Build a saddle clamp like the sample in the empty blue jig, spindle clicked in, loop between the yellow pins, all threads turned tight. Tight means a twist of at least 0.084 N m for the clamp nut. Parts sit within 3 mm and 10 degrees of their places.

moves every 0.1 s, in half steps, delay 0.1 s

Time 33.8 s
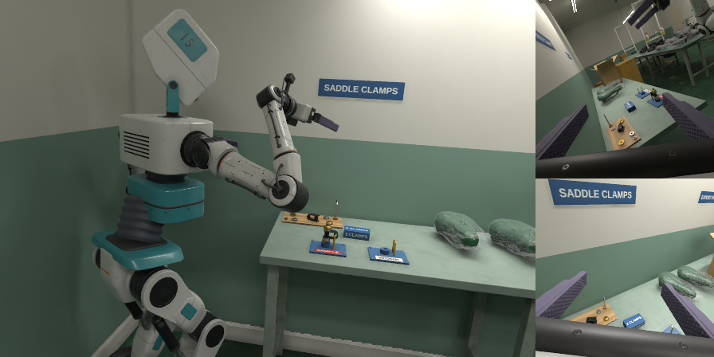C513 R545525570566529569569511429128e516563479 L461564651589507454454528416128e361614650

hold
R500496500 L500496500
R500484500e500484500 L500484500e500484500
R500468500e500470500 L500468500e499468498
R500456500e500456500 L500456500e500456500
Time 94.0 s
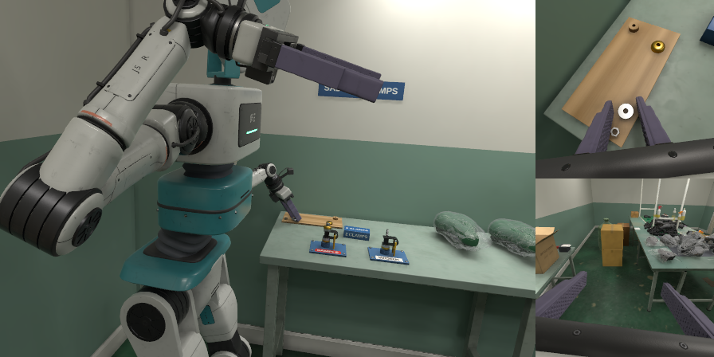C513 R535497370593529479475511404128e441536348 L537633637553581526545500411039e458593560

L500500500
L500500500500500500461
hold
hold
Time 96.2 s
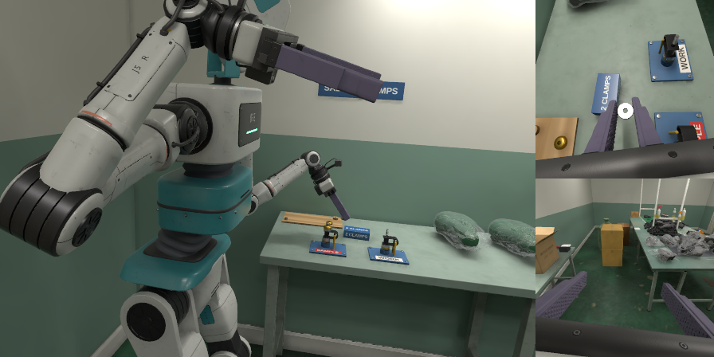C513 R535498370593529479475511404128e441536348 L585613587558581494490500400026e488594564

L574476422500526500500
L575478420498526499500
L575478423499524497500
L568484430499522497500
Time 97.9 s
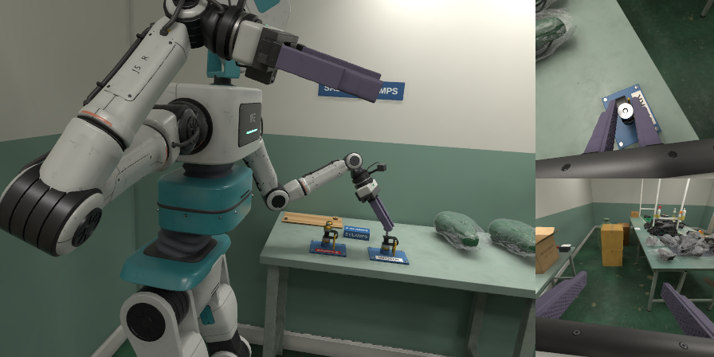C513 R535497370593529479475511404128e441536348 L613613558553581475458500409026e510589562

L500530500
L500526500
L500514500
L500506500
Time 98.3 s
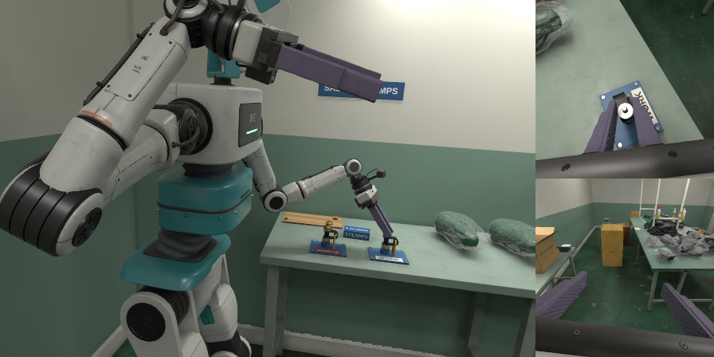C513 R535497370593529479475511404128e441536348 L613618558553581475458500409026e508590561

hold
hold
L500500500500500500510
L500500500500500500507
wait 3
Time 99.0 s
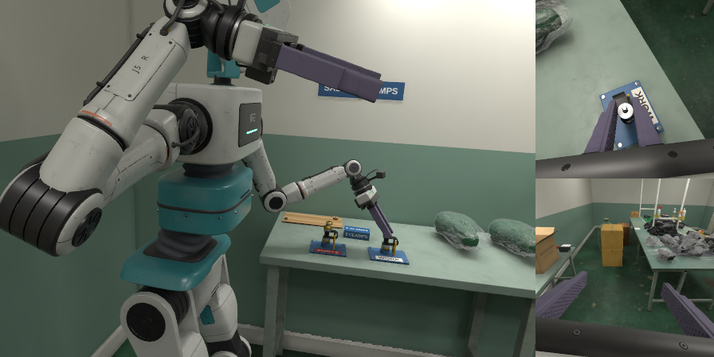C513 R535497370593529479475511404128e441536348 L613618558553581475458500409033e508590561

hold
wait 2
L482490509500498500500
L461482522500496500500
L446482546500490500500
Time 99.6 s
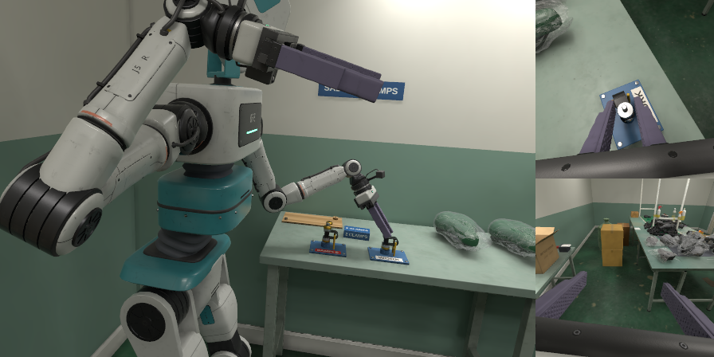C513 R535497370593529479475511404128e441536348 L609616560554581476459500409033e505591562

L439488570500484500503
L442500587498480499500
L452510593499478497500e449504519
L457516597501476498500e456502519
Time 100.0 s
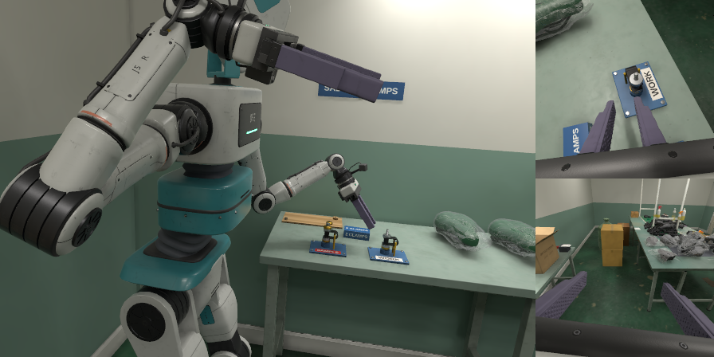C513 R535497370593529479475511404128e441536348 L598615575557580482471499404033e494593566

L460518600500476500505e464502514
L460518600500476500500e471500512
L460518600500474500500e472498510
L461520599501474498500e473498511
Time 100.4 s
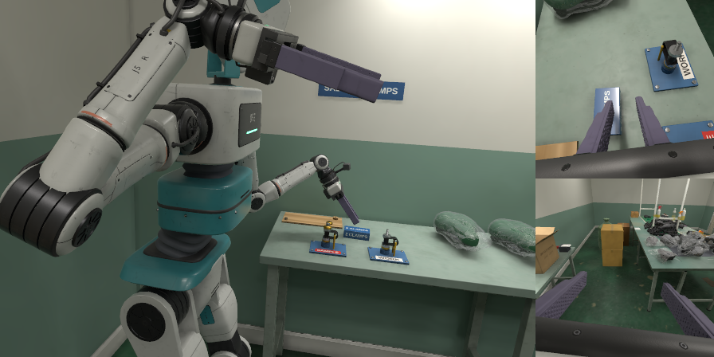C513 R535497370593529479475511404128e441536348 L589619597560580492488499401038e487592568

L461520599501476498500
L459520598500476500500
L459522598502474501503
L464526587503476499500
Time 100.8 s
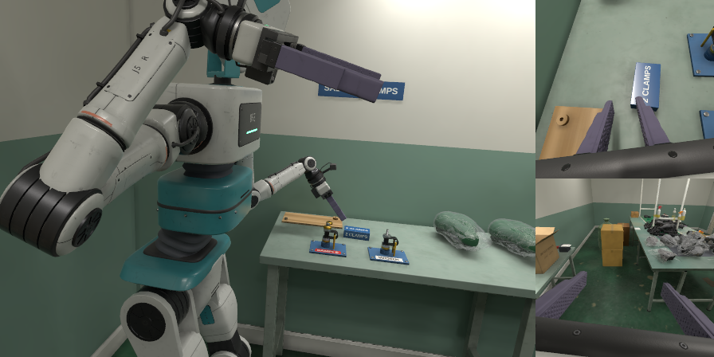C513 R535497370593529479475511404128e441536348 L580623619561579503507499400038e483592571

L471528569501480498500
L482528541500488500500
L493526517502492501500
L499516504
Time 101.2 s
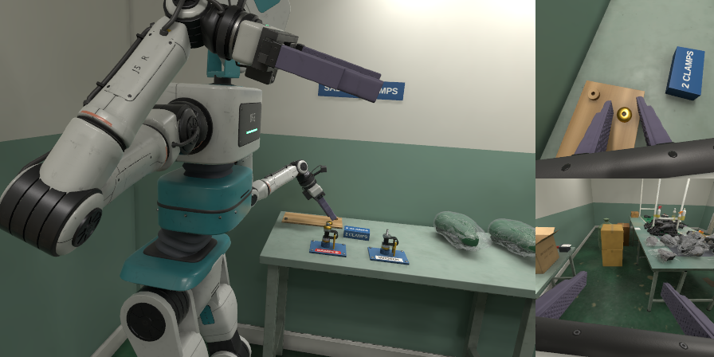C513 R535497370593529479475511404128e441536348 L575629631560579511519499402041e482592571

hold
hold
hold
hold
L500508500
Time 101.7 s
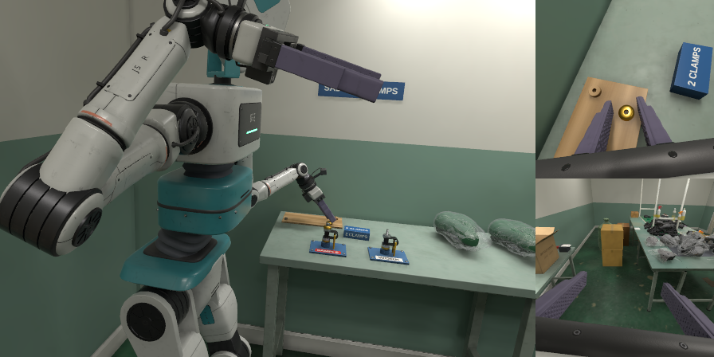C513 R535497370593529479475511404128e441536348 L575630631560579512520500402041e482592571

L500514500
L500514500
L500510500
L500506500
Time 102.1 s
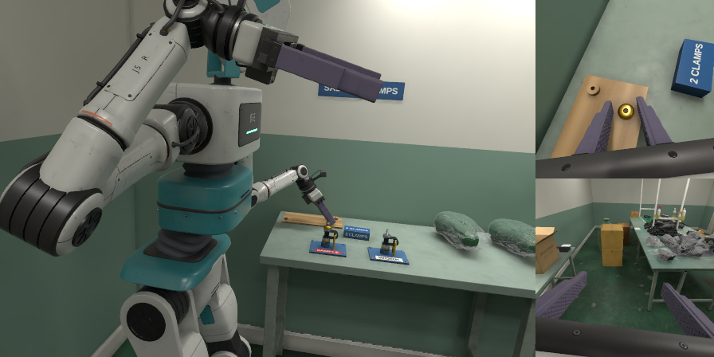C513 R535497370593529479475511404128e441536348 L575633631560579512520500402041e482592570

hold
hold
L500500500500500500460
hold
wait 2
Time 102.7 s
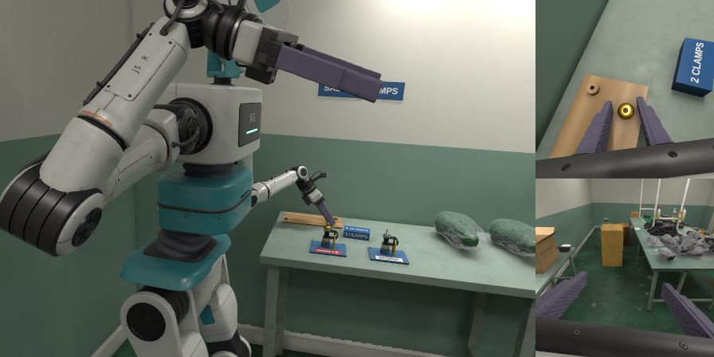C513 R535497370593529479475511404128e441536348 L575633631560579512520500402028e482592570

hold
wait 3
L504480491500504500500e496498507
L511460476500508500500e496496509
L526452450500514500500
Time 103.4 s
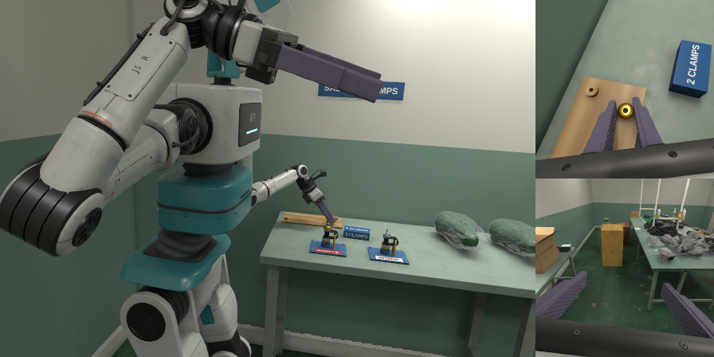C513 R535497370593529479475511404128e441536348 L576629629560579511517500402027e482592571

L540458426500518500500
L548464410500522500500
L550468406498524499500
L550470406498524499500
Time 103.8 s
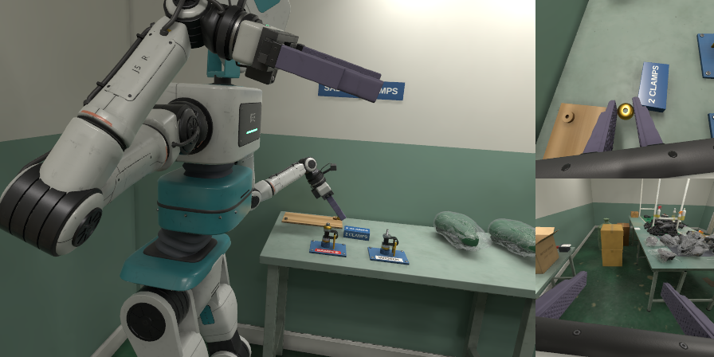C513 R535497370593529479475511404128e441536348 L585621611561579502502500400027e486592569

L551470405498524499500e527498496
L550472403500524500500e530498498
L549472405500522500500e535496494
L549470405498522499500
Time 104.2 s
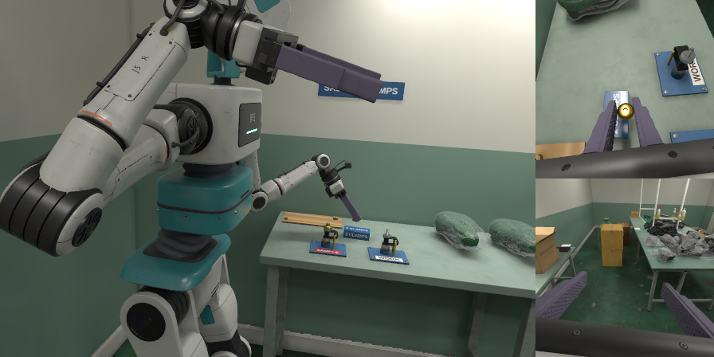C513 R535497370593529479475511404128e441536348 L598614587560579490483501401027e493592568

L549470405498524499500
L549472405498524499500
L549472408500522500500
L544478416500522500500
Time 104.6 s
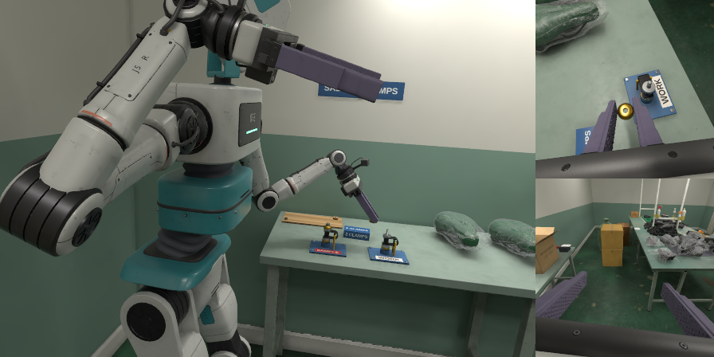C513 R535497370593529479475511404128e441536348 L607608569558579481468500405027e504590565

L536488428498518499500
L522502452498512499500
L511512476500508500500
L506508492
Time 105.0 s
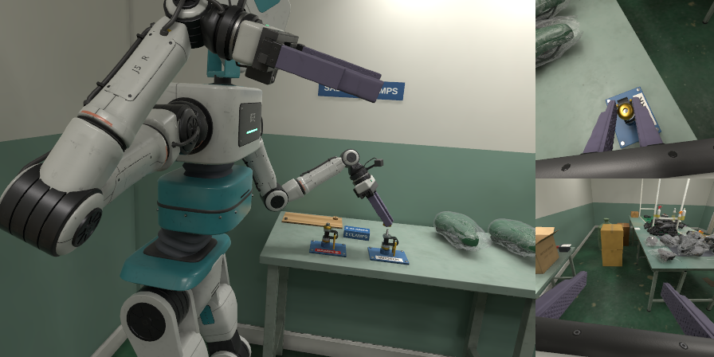C513 R535497370593529479475511404128e441536348 L613608558556579475459500409027e509589562

hold
L500500500
hold
L499502502
L499510502
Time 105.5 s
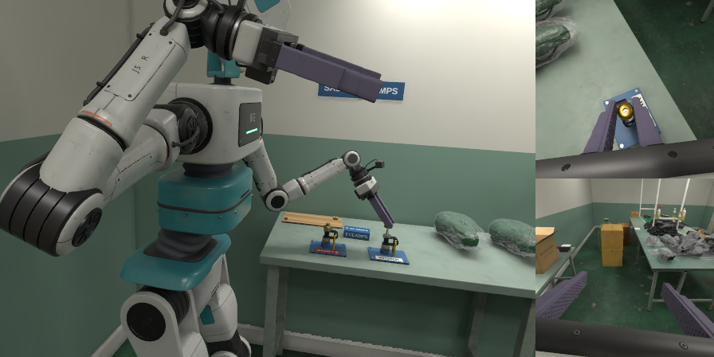C513 R535497370593529479475511404128e441536348 L613609558556579474458500409027e509589562

L500518500
L500524500
L500526500
L500524500e491504503
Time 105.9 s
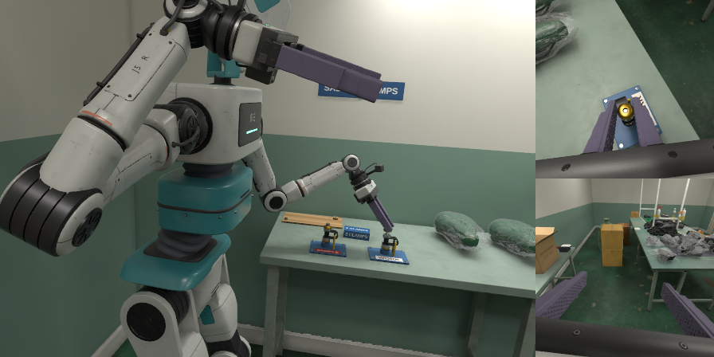C513 R535497370593529479475511404128e441536348 L613613558556579474458500409027e508590561

L500518500
hold
hold
hold
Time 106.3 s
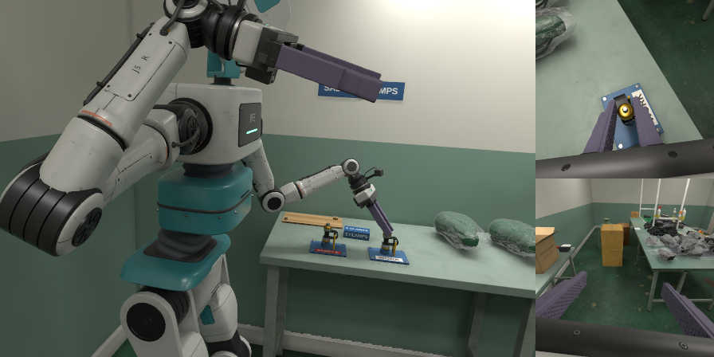C513 R535497370593529479475511404128e441536348 L613616558556579474458500409027e507590562

L500500500500500500510
L500500500500500500507
hold
hold
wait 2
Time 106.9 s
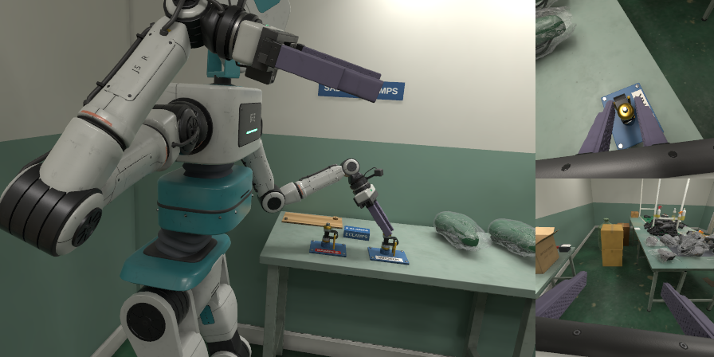C513 R535497370593529479475511404128e441536348 L613616558556579474458500409034e507590562

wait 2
L479490510500498500500
L456480523500496500500
L432480544500488500500
L420488559499482502500
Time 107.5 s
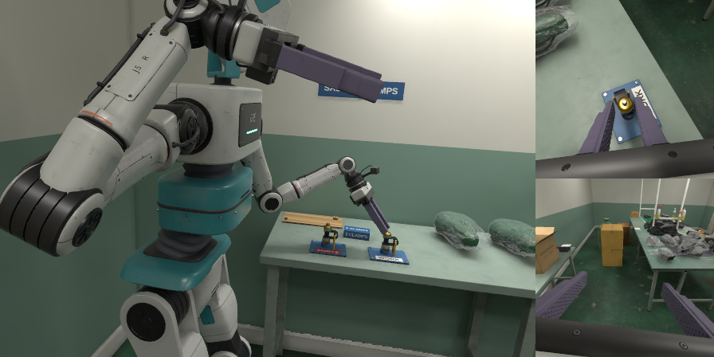C513 R535497370593529479475511404128e441536348 L606613562557579476461500408034e500592563

L416500572499476502500
L416508579499472502497e423512504
L417514582501472503500e423508500
L420516581502472501500e430504494
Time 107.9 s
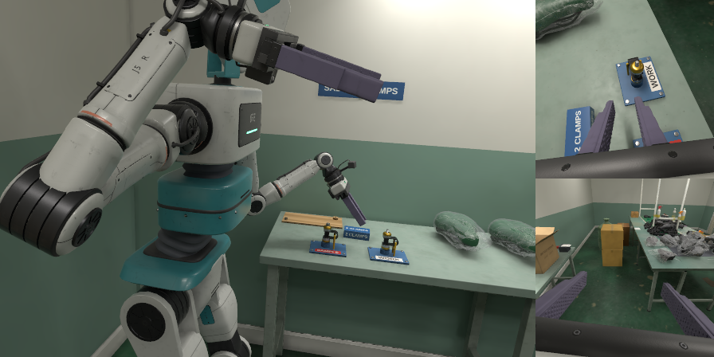C513 R535497370593529479475511404128e441536348 L586613580560579488481499402034e483595563

L421518582502470501500e434504487
L421518582501470503500e440502486
L420518581501470503500e445498485
L420518581501472503497e448496485
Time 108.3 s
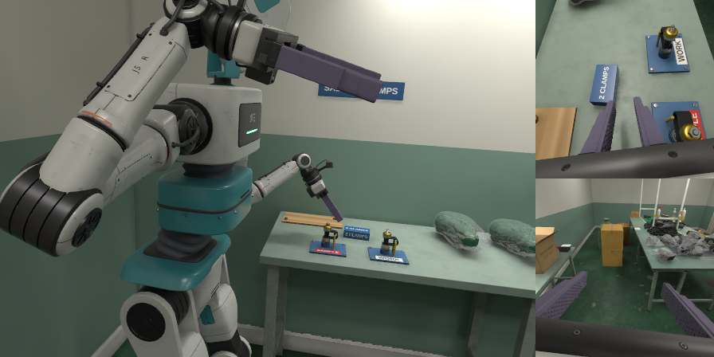C513 R535497370593529479475511404128e441536348 L568617598560580502503500400031e470595560

L419518583502472501500e454496486
L419518583500470500500e458496487
L418516580499470502500e464496488
L419516583501470503500e469494492
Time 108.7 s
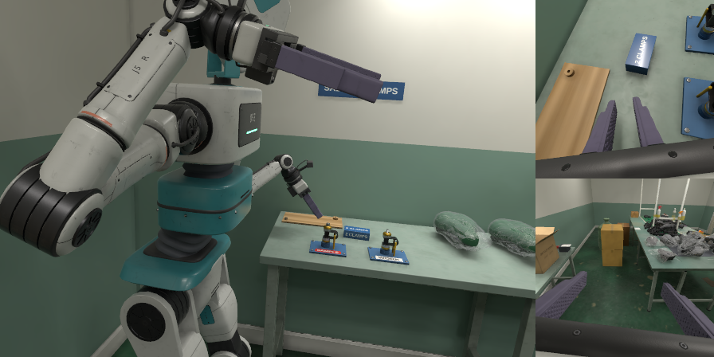C513 R535497370593529479475511404128e441536348 L550621615558580514525499403028e460594558

L419518583501470503500e473494494
L421520579501470503497
L428522572502474501500
L438526560502476501500
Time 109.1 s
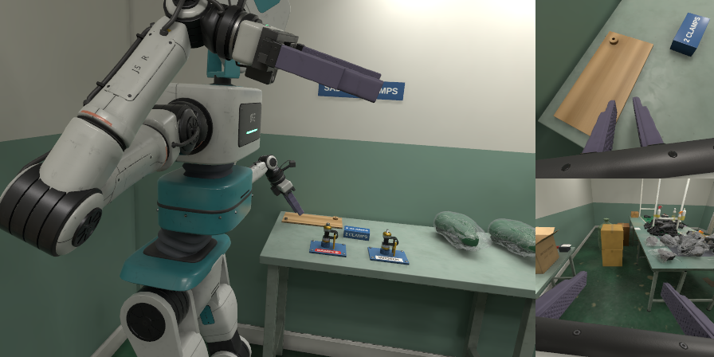C513 R535497370593529479475511404128e441536348 L535624631553581525543500410028e456593557

L460530538499482502500
L483528518500490500500
L497516505
hold
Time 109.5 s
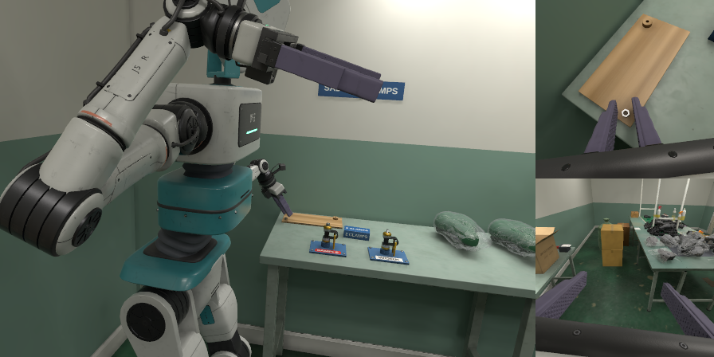C513 R535497370593529479475511404128e441536348 L528630638551581531552499415025e456593555

L500500500
L500500500
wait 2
L500504500500494500500
L500510500500488500500e521508483
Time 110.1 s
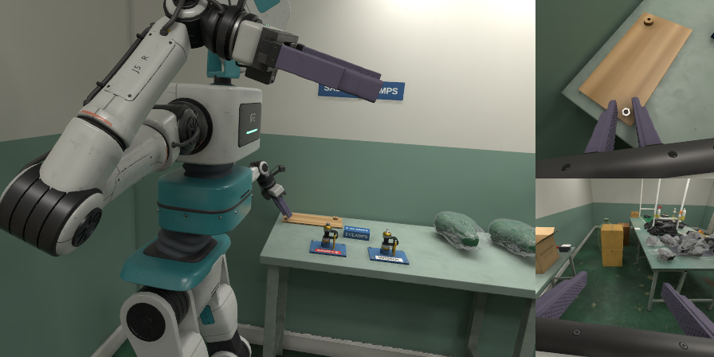C513 R535497370593529479475511404128e441536348 L528630638550581531553500415025e456593554

L500514500500490500500e529512478
L500516500500494500500e524510482
L500510500e514504490
hold
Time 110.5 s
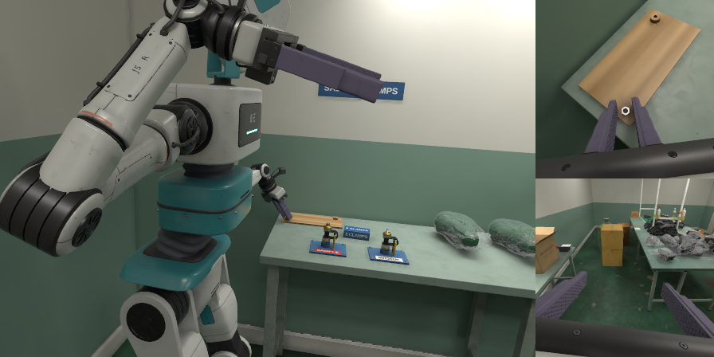C513 R535497370593529479475511404128e441536348 L528633638548581534558499419025e461595550

hold
L500502500499500502475
hold
L500500500
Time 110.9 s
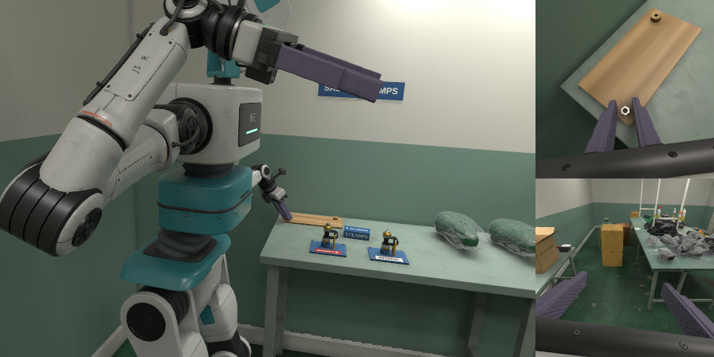C513 R535497370593529479475511404128e441536348 L528633638548581534558500419025e461595551

hold
hold
hold
hold
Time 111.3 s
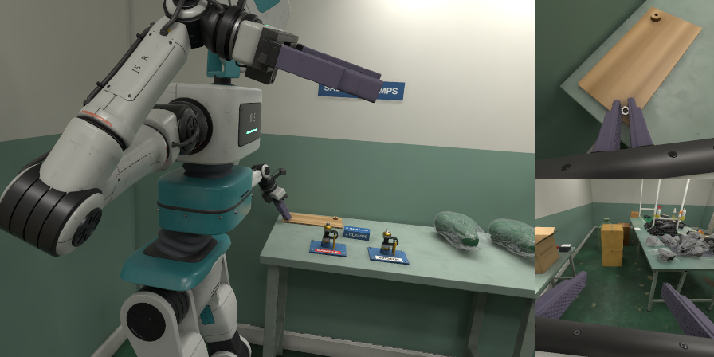C513 R535497370593529479475511404128e441536348 L528633638548581534558500419012e461595551

hold
L506480494500502500500
L518462483500510500500
L543458461500524500500
L564464439500538500500
